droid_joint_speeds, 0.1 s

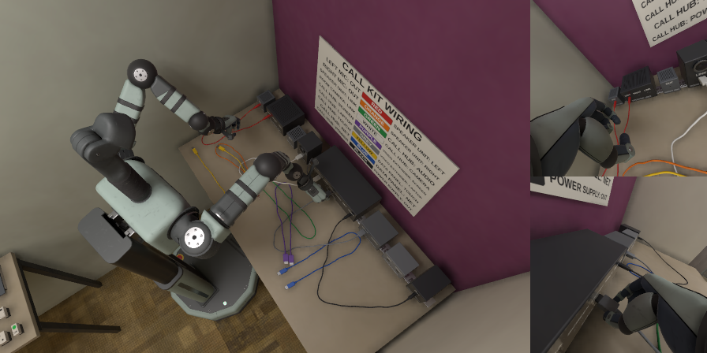R joints 99 1 15 77 57 -3 104, 550 -331 50, 44 -14 -89, -32 -95 -1, 8, tips 13 25 104, 13 53 105, 6 38 52, -8 36 47. L joints 127 12 49 122 57 22 37, 482 83 204, 8 -20 -98, -94 -34 0, 10, tips 14 -23 91, 15 -55 92, 6 -37 62, -9 -34 55. Torso joints 812. Base. Camera 67 -592 1411, 26 34 -91, 66 -74 -9

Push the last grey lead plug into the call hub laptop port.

[-0.01, 0.00, -0.01, -0.05, -0.01, -0.02, -0.03, 1.00, 0.000, 0.000, 0.000, 0.000, 0.000, 0.000, 0.000, 0.000, 0.000, 0.000, 0.000, 0.000, 0.00, 0.00, 0.00, -0.01, 0.00, 0.00, -0.01, 0.87, 0.000, 0.000, 0.000, 0.000, 0.000, 0.000, 0.000, 0.000, 0.000, 0.000, 0.000, 0.000, 0.000, 0.000, 0.000, 0.00]
